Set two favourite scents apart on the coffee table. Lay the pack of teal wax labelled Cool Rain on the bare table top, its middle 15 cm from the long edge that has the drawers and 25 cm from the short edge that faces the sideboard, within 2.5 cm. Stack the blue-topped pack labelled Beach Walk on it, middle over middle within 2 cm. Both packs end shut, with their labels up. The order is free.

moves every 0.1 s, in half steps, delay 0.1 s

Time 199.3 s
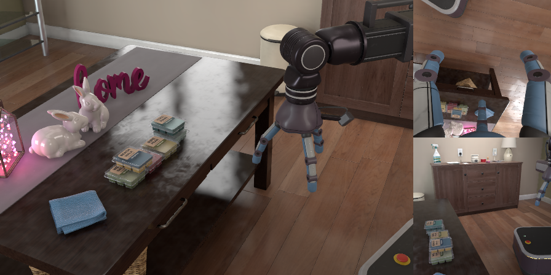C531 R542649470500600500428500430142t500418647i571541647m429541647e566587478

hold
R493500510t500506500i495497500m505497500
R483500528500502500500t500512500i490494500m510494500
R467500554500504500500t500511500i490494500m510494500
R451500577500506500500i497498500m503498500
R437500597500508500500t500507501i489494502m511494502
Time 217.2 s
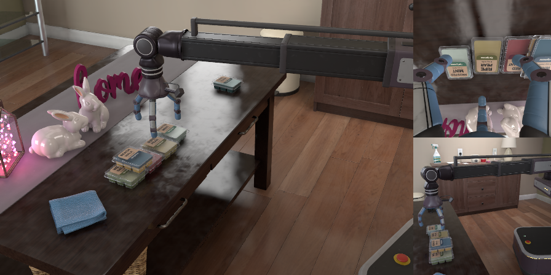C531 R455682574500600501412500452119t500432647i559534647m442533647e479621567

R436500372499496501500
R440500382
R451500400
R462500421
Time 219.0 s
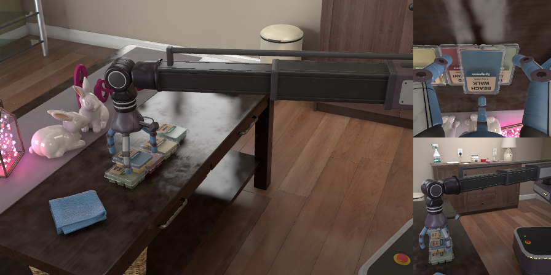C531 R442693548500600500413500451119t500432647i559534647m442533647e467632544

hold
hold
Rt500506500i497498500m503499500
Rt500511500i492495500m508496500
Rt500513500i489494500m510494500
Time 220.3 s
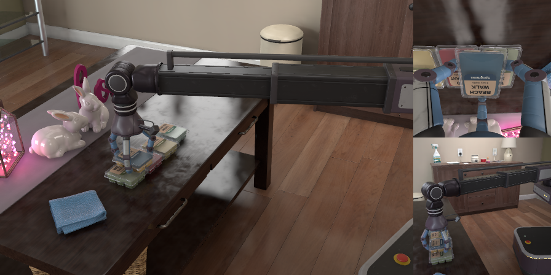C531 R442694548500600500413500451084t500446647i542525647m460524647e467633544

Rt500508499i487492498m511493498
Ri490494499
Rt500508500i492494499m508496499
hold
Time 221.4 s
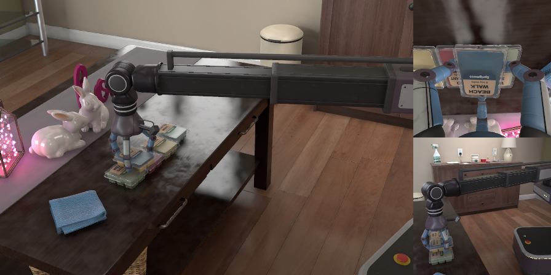C531 R442694548500600500413500451077t500447647i538523646m463521646e467632544

R500454500e501454499
R500458500e501458499
hold
R500488500
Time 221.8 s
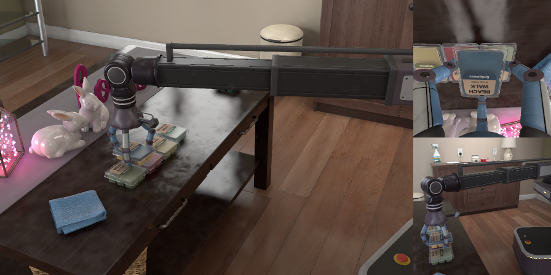C531 R442687548500600500413500451077t500447647i539522646m463521646e467625544

hold
hold
R509500519i492491498m506495499
R521500542
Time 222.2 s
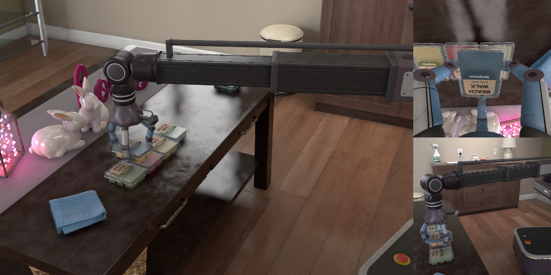C531 R442687548500600500413500451077t500447647i539522646m463521646e467625545

R537500572
R549500594
R558500614
R564500625m505496499
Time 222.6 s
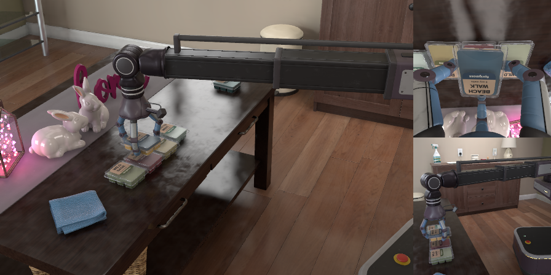C531 R449687562500600500413500451077t500447647i539521646m464520646e474625556

R567500630
R569500632
R569500632
R567500633
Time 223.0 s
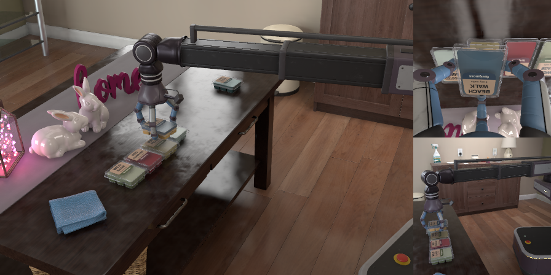C531 R460687583500600499413500451077t500446647i539521646m464520646e484625575

R567500633i492491498m504497499
R567500633501502499500
R570500633
R570500633
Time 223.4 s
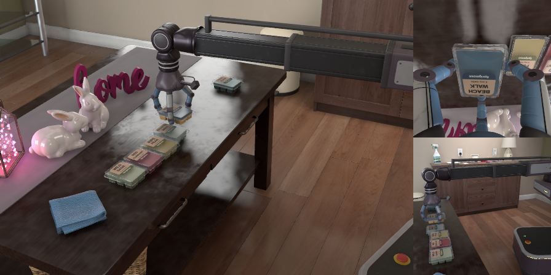C531 R471687604500600500413500451077t500446647i539521646m463520646e493625594

R569500635
R567500633
R567500633
R569500632
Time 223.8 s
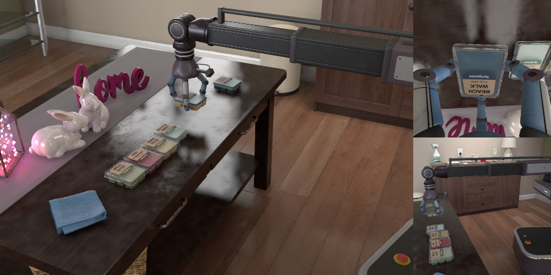C531 R482687626500600500413500451077t500446647i539521646m463520646e503625614

R569500632
R567500633
R567500633501502501500m503497499
R567500633
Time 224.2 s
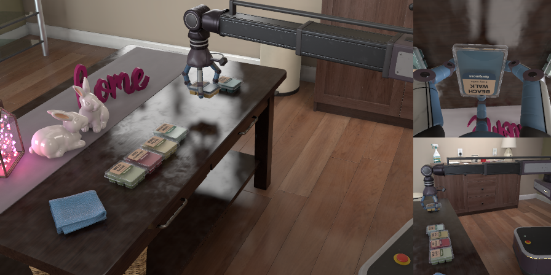C531 R493687648500600500413500452077t500446647i539521646m463520646e512625633

R569500632
R569500632
R566500626
R560500618
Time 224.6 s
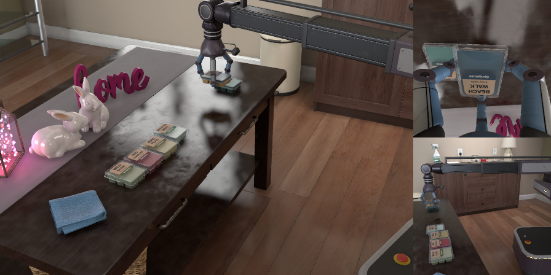C531 R503687669500600500412500452077t500446647i539521646m463520646e522625652

R551500599
R540500578
R524500547
R512500525
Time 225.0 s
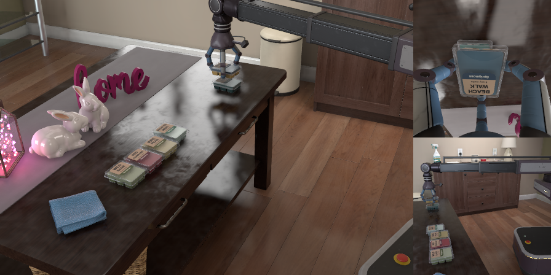C531 R511687683500600500412500452077t500446647i539521646m463520646e528625665

hold
hold
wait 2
R501510499e500510500
R500526500e500526500
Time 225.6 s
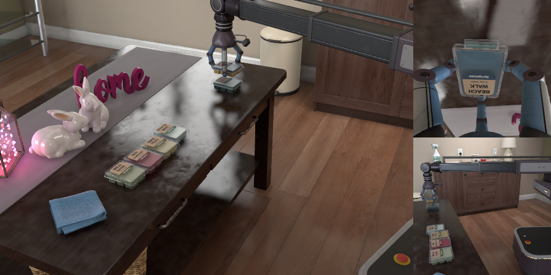C531 R511687685500600500412500452077t500446647i539521646m463520646e528625666

R500540500e499542501
R500546500e499546501
R500536500m502497500e499538501
Re499522501
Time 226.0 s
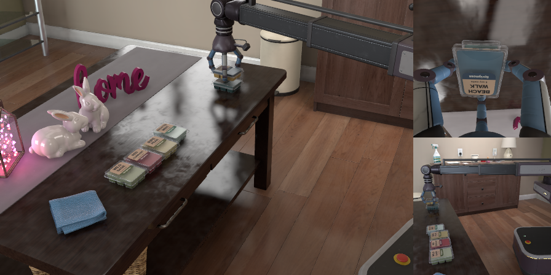C531 R511693685500600500412500452077t500446647i539521646m463520646e528632666

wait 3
R500500500t500504500i496495499m502498500
Rt500501500i500499500m501500500
Rt500499500i501500500m499500500
Rt500499500i501501500m498501500
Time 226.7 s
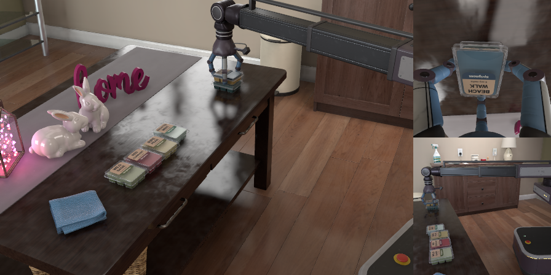C531 R511694685500600500412500452079t500445647i540522646m462520646e528633666

Rt500498500i502501500m497501500
Rt500498500i502501500m497502500
Rt500492500i511506500m490507500
Rt500488500i517510500m485510500
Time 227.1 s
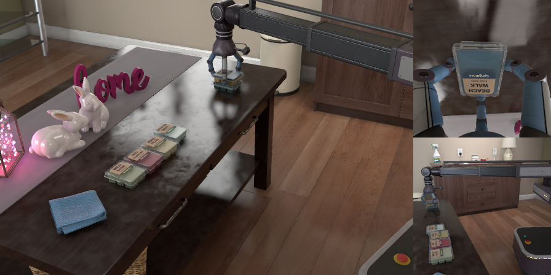C531 R511694685500600500412500452087t500441647i543524647m458522647e528633666

Rt500491500i514508500m487509500
Rt500497500i506504500
Rt500502500
Rt500504500
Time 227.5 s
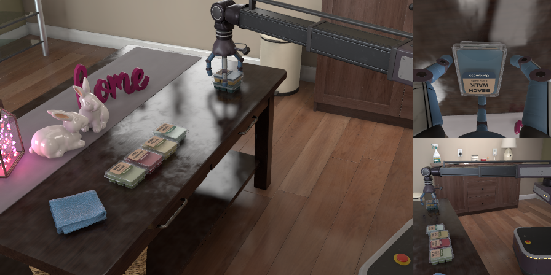C531 R511694685500600500412500452110t500437647i555532647m446531647e528633666

Ri499500500
Rm500501500
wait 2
R500498500
R500488500e499488501
R500470500e499470501
R500450500e499454501
R500432500e499444501
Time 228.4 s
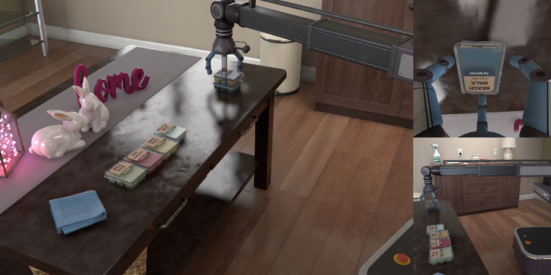C531 R511691685500600500412500452110t500437647i555532647m446531647e528629666

R500428500e499440501
R500426500e499440501
R500428500e499440501
R500428500e499440501
